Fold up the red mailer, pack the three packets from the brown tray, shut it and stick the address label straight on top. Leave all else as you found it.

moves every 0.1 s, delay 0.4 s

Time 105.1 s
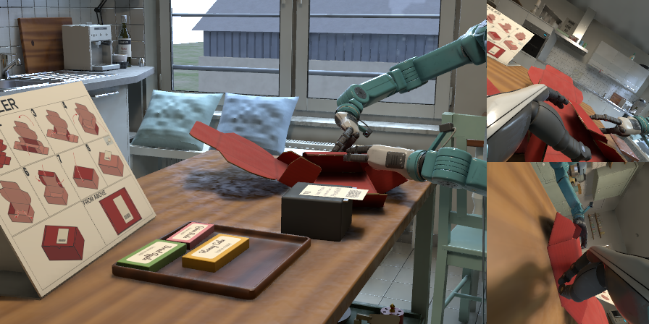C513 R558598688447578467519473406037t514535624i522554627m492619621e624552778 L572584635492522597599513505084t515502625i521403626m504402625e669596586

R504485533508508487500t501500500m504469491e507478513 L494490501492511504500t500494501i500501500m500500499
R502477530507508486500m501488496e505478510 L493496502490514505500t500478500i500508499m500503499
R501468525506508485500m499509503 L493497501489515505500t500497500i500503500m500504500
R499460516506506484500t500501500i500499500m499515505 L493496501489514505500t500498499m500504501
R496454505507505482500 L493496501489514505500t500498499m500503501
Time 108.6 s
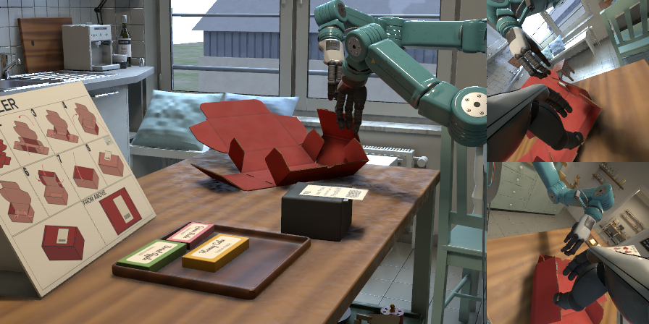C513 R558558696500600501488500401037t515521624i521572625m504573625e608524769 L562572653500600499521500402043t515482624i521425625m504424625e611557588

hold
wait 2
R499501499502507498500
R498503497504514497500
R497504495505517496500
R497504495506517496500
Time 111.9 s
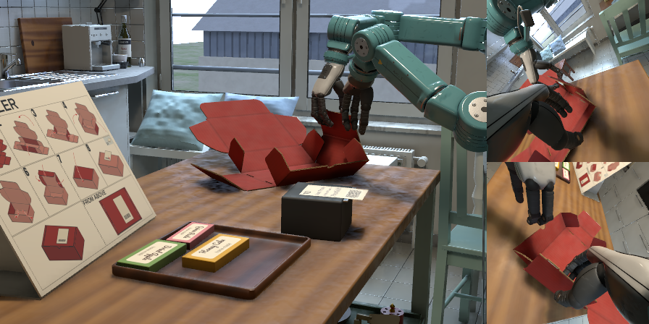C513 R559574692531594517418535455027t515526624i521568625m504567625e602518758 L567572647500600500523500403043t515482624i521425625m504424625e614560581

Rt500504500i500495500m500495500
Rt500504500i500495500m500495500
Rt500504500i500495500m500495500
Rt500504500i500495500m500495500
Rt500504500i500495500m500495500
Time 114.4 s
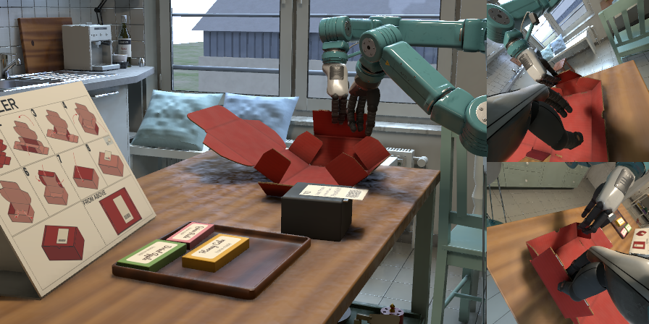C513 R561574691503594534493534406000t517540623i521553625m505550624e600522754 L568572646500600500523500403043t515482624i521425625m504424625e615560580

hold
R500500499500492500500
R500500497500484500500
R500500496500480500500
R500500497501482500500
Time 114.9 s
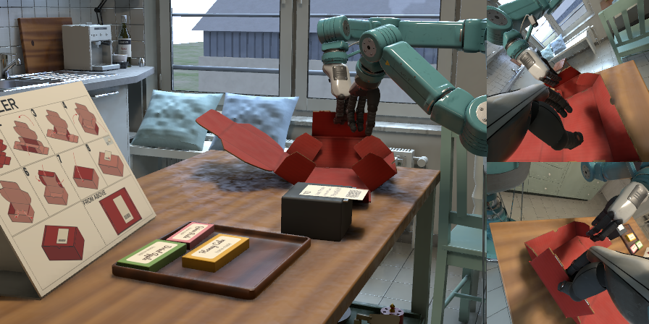C513 R561574691498594534506534406000t517540623i521553625m505550624e600523754 L568572646500600500523500403043t515482624i521425625m504424625e615560580

R500500498501488500500e499497495
hold
Rt501535480m500490494
hold
L500502501
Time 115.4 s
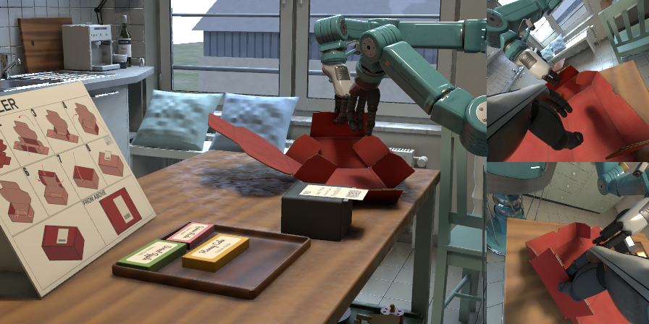C513 R561574689489594533531535411000t517540623i520553625m505550624e598523750 L568572646500600500523500403043t515482624i521425625m504424625e615560580

L501515504
L501530508500501500500
L502538510
L502539510500501500500
L502536508500501500500
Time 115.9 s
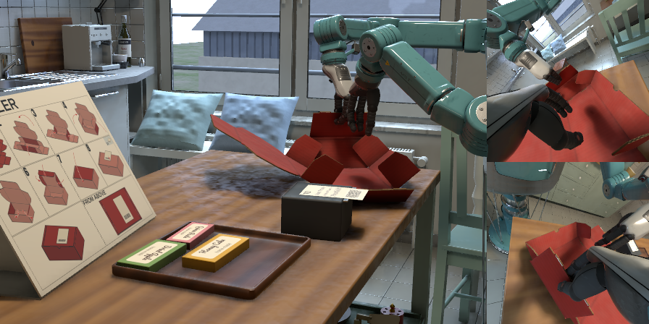C513 R561574689489594533532535412000t517540623i521553625m508550624e598523749 L568573646500600500523500403043t515482624i521425625m504424625e616562581

L503534506
L503531504
L502528502
L501522501
R500500501500501500500m497489493 L501517500
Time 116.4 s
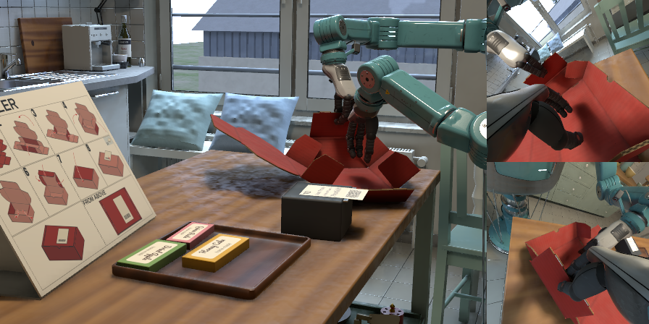C513 R561574689489594533532535412000t517540623i521553625m508550624e598523749 L569592651500600499522499402043t515482624i521425625m504424625e621570583

R500502505500507500500 L500509500
R499503510501514501500
R498504513502517500500 L500508499i500499500
R498504513502517500500 Li500498500
R498507514503514500500t502536479i498477487m498487493
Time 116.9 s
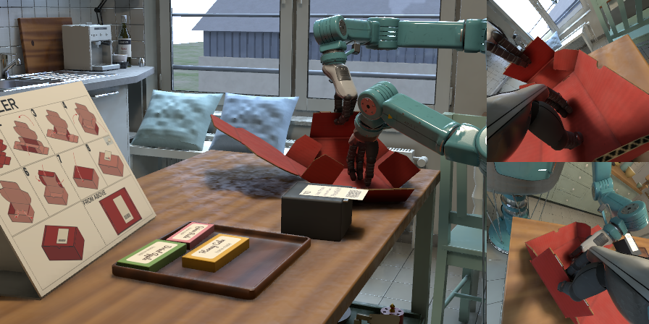C513 R561574690489594533531535411000t517540623i521553625m508550624e599523750 L570602652500600500522500402042t515482624i521425625m504425625e624573583

R498512517503509500500 Li500498501
R498516518502504500500 Lt500500501m500499501
R497519517502501500500i498479488m503489495
R497522514503501500500 Li500497501
R498523511503501500500e502506504 Lm500498500
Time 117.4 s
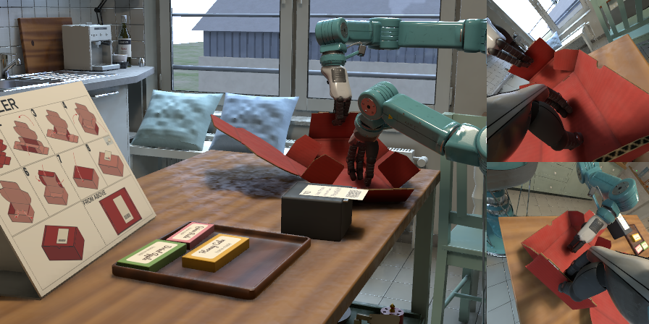C513 R560576696498592538506538408000t514540623i521551624m504552624e601524756 L570603652500600500522500402042t515482624i521425625m504425625e624573583

R499525509503500500500m499487493e501506502
R499524506503500500500 Li500496500
R499516503 Lm499500500
Lm500501500
hold
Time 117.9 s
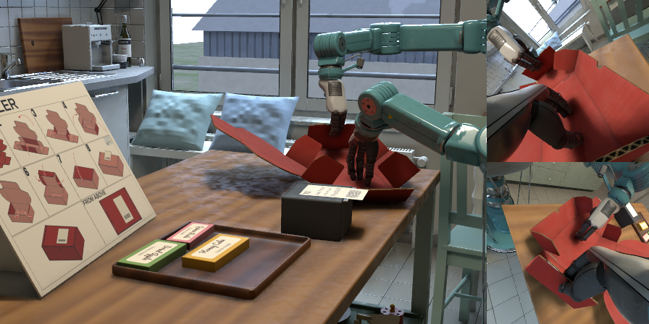C513 R560586704498591542503542409000t514540623i521551624m507552625e602527759 L570602652500600500522500402042t515482625i521426626m504424625e624573583

R500501500 Li501496500
Rt503529486i499484492m499489494 Lt500500499
Rt501510497i500494498m499496499 L501508499
Rt500499500i501500500m500501500 Lm500502500
Rt500499500i501501500 Li500498501
Rt500500499i500502500m501502500 Lt500496500i500501500m500501500
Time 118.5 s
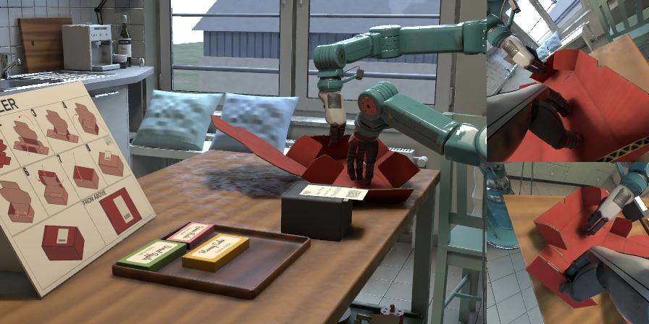C513 R560592705498590544503544410000t514539623i520551624m506552625e602529759 L570602652500600500522500402044t515482625i522423625m504423625e624573583

Rt500500499i500503500m501503500 Lt500491500i499505500m500503500
Rt501496499i500507500m501507500 Lt501485498i499508499m500504499
Rt502490500i500513501m500513500 Lt501486498
Rt502484500i500517501m499516500 Lt501491499i500507499
Rt502485500m498512501 Lt500502500i500503500m500499500
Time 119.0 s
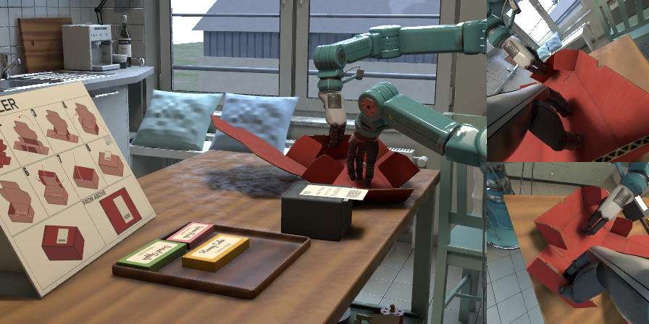C513 R560592706498590544503544410003t513535624i521553624m506554625e602529759 L570603652500600500522500402043t515482624i521424625m504425625e624574583

R499500499t501491500i500507500 Lt499512502i501497501m500496501
Lt499514502
Rt500500501 Lt499514502i501496501
Rt500502500i500501500 Lt499514502
Rt500503500 Lt499514501
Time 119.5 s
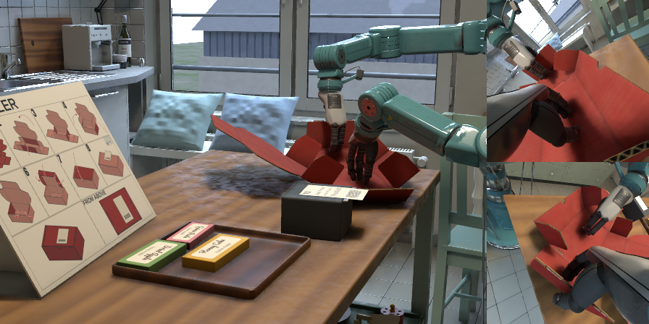C513 R560592705498590544503544410040t516517624i521571625m505572626e602529759 L570603652499600501522501402031t516473623i521426625m504426624e624574583

Rt500503500 Lt499514501i500496501
R499500500t499503500 Lt499514501
R499496500499500500500t499503500
R499491500497500499500t499503500
R499487502492500499500 Lt499507500
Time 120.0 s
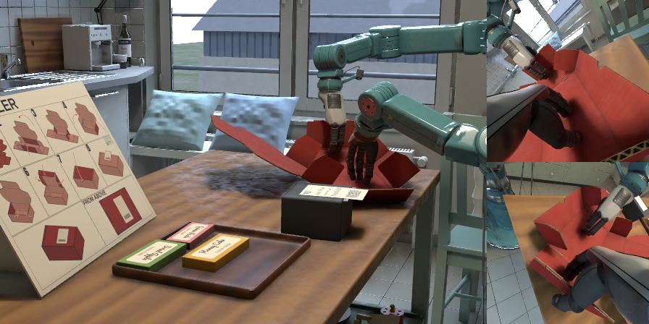C513 R560592705498590544503544410040t516518624i521573625m505572626e602529759 L570602652500600500522500402042t515482624i521425625m504424625e624574583

R499487504488500499500t500501500 Lt499506500i500496500
R499487506485500499500 Lt499505500
R499487506484500499500 Lt499503500
R499485506485500499500 Lt500502500
R499483506486500499500 Lt500501500i500496501
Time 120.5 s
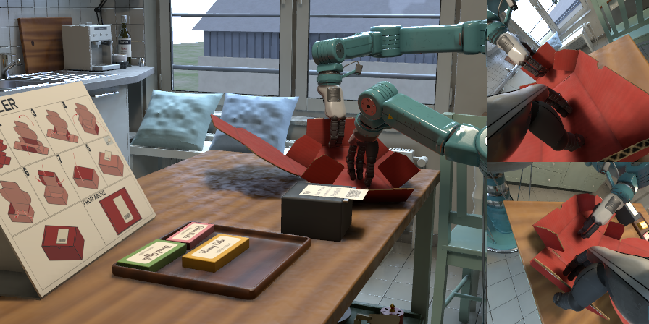C513 R560587706499594534504534406036t515521624i521573625m505572626e605529763 L570602652500600500522500402047t515487625i521425625m504424625e624574583

R499481504487500499500
R499479503489500499500 Lt500500501
R499476503492500499500e504493506 Lt500499500
R498473503494500499500e502488504 Lt500498500
R499470503496500500500e501489503
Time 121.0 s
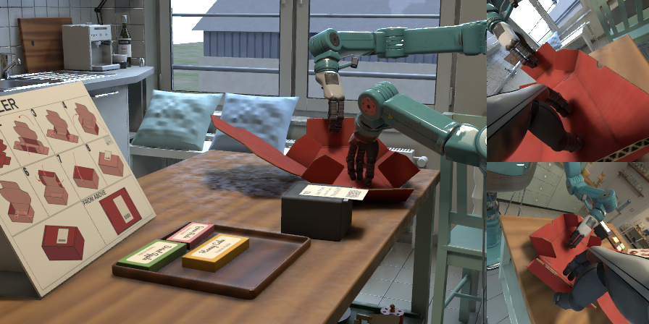C513 R560578708499600508504508400036t515521624i521573625m505572626e611530772 L570602652500600500522500402047t515486624i521424625m504424625e624574583

R499471502497500500500e500491501 Lt500497500
R499481501
Lt500496500
hold
Lt500495500
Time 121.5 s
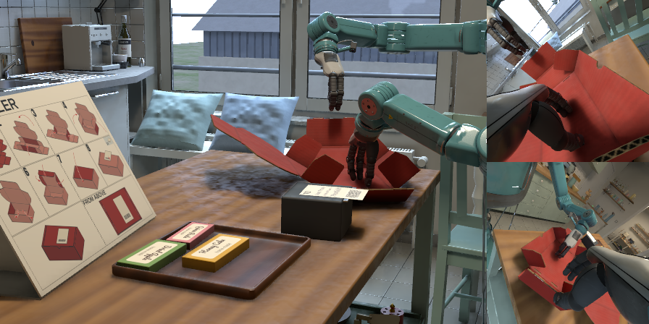C513 R560564709500600497504497400036t515521624i521573625m505572626e612526774 L570602652500600500522500402047t515485625i521424626m504424625e624574583

hold
Lt500494500
R498501500 Li500498500
Lt500494499
Lt500493499
Li500499500
Li500499500
Lt501494499
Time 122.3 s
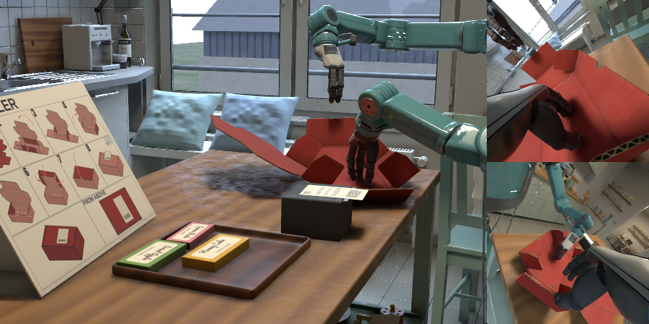C513 R559562709500600497504497400036t515521624i521573625m505572626e612525774 L570602652500600500522500402045t515483624i521423625m504424625e624573583

R492502494500501501500 L500501502i500500501
R479504483501503504500 L501490505
R470505474502505507500 L501484515t500500501
R468504471502506508500 L501486527t500504501i500501499
R469509472502505509500 L502494536
R472517474501504512500 L502497539t500503500
R477527477501502514500e494508488 L502498531
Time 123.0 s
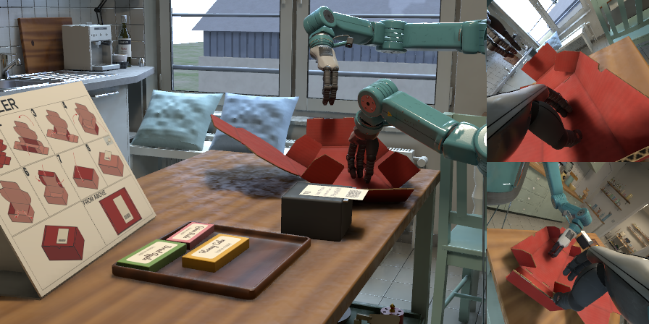C513 R552563703495600498500498400036t515521624i521573625m505572626e608526768 L570599654500600500522500402039t516478624i521423626m504424625e622572585

R484534481501500516500 L501499515
R490530486501499514500
R496516494500499508500
hold
hold
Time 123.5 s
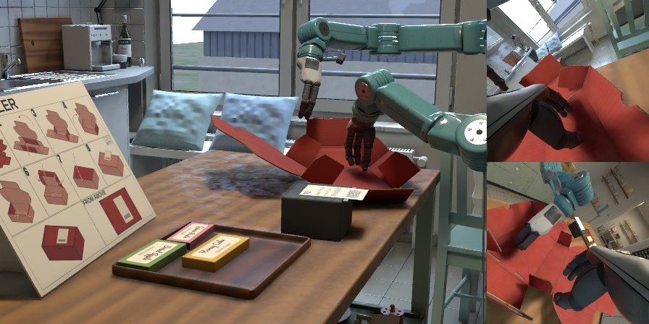C513 R537573690474597502495501400036t515521624i521573625m505572626e602529759 L571597670500600499522499402043t515482624i521424625m504424625e618571595

hold
hold
hold
R501500500
hold
hold
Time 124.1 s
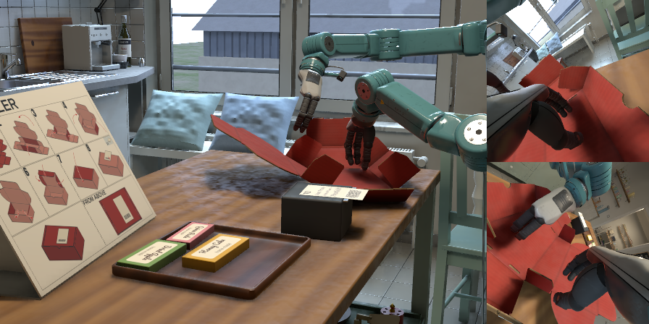C513 R536577689467595502496500400036t515521624i521573625m505572626e603531760 L571597670500600500522500402043t515482624i521424625m504424625e618571595

hold
R500511500t500504500i500496500m499494499 L500509501
R501522500 L500518501
R501528500500500501500t500504500i500496500m500494500 L500519501
R501525500t500504500i500496500m500495500 L500514500
R501516500t500504500i500496500m500495500 L500509499
R500507500t500504500i500496500m500495500
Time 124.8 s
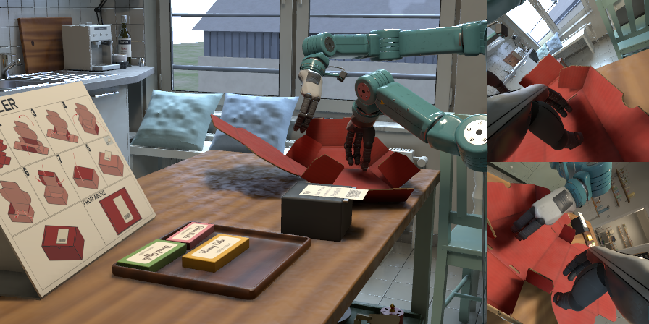C513 R536580689467595502496501400032t515523624i521571625m504569625e603533760 L571600670500600499522499402043t515482624i521424625m504424625e619573595

Rt500504500i500496500m500495500
Rt500504500i500496500m500495500 Li500500501
Rt500504500i500496500m500495500
Rt500504500i500496500m500495500 Lm500499501
Rt500504500i500495500m500495500 Lt499498500
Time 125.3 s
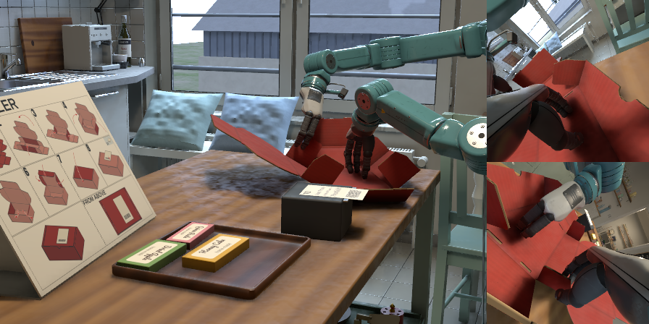C513 R537589689466594502496500400019t515529624i521565625m504561625e604537760 L571603670500600500522500402043t515483624i521425625m504425625e620573596

Rt500504500i500495500m500495500 Li500499500
Rt500504500i500495500
Rt500499500i500495500m500500499 Li500498500
Rt500499500i500495500 Li500498501
R500501500500500501500t501516495i499492497m501493497
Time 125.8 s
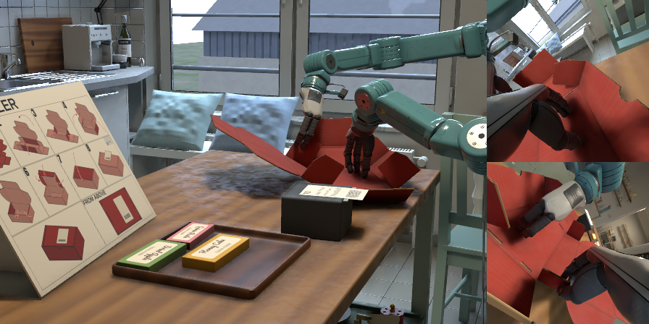C513 R537589689466594502496500400006t515535624i521558625m504553626e604537760 L571602670500600500522500402043t515483624i521425625m504424625e620573596

R506502501500499505500t503531487i499484491m501487495 Lt499497501
R513504502500498509500t506540478i498478486m501483492
R517504503500497510500m501483491
R518505503500497507500m501483490e511498518 Lt499498500i500498500
R518507503500498503500 Lm500501499
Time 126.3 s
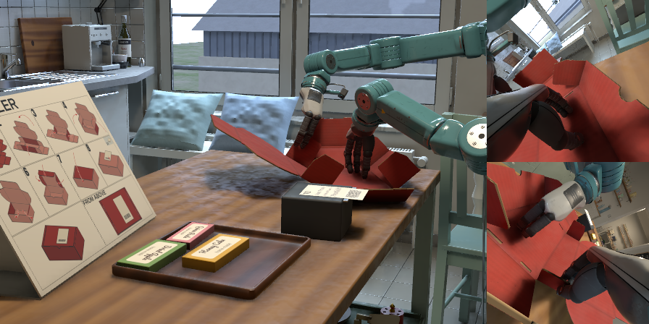C513 R537589689465594502496500400000t515537624i520550625m504552626e605537761 L571602670500600501522501402043t515483624i521425626m504424625e620573595

R517509503500499501500 Lt499498499
R511508502
R505507502 Li500498500
L500509499
hold
